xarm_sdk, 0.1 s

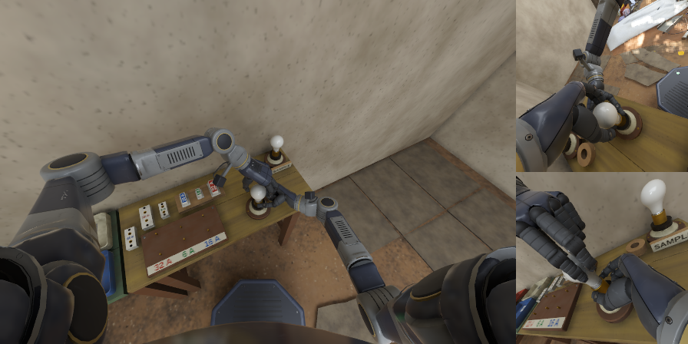R 436 -5 69, -24 92 -30, 97 25 0, 14, tips 17 27 124, 18 67 125, 6 45 63, -10 43 56, -22 41 50. L 434 -2 141, 0 1 -100, 21 98 1, 61, tips 15 -8 125, 24 -84 126, 6 -84 125, -10 -41 62, -22 -40 57. Base. Head 0 55. Camera 103 1 738, 57 0 -82, 0 -100 0
right.set_servo_cartesian([435.8, -4.6, 68.6, -179.7, -72.3, 104.3])
right.set_gripper_position(121)
right.move_thumb(17.2, 27.0, 124.2)
right.move_index(17.6, 66.6, 125.1)
right.move_middle(6.1, 44.8, 62.8)
right.move_ring(-10.1, 42.7, 55.5)
right.move_little(-21.8, 41.5, 50.5)
left.set_servo_cartesian([434.3, -2.1, 141.1, 179.5, -0.2, 167.9])
left.set_gripper_position(544)
left.move_thumb(15.1, -7.9, 124.8)
left.move_index(24.0, -84.5, 125.7)
left.move_middle(5.8, -84.2, 125.2)
left.move_ring(-9.8, -41.3, 61.9)
left.move_little(-21.7, -39.7, 56.7)
base.move(0.0, 0.0, 0.0)
head.move(0.0, 55.5)

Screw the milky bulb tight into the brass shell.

right.set_servo_cartesian([435.9, -5.8, 63.1, -179.0, -71.8, 103.7])
right.set_gripper_position(2)
right.move_thumb(16.9, 65.0, 107.1)
right.move_index(22.0, 29.0, 106.2)
right.move_middle(6.1, 44.9, 62.7)
right.move_ring(-10.3, 43.0, 55.2)
right.move_little(-21.4, 41.4, 50.5)
left.set_servo_cartesian([434.2, -2.8, 140.6, 179.5, -0.2, 188.9])
left.set_gripper_position(545)
left.move_thumb(15.0, -7.6, 124.8)
left.move_index(24.0, -84.7, 125.7)
left.move_middle(5.7, -83.9, 125.2)
left.move_ring(-9.8, -41.1, 63.2)
left.move_little(-21.7, -40.4, 57.8)
base.move(-0.2, 0.1, 0.0)
head.move(0.1, 55.4)
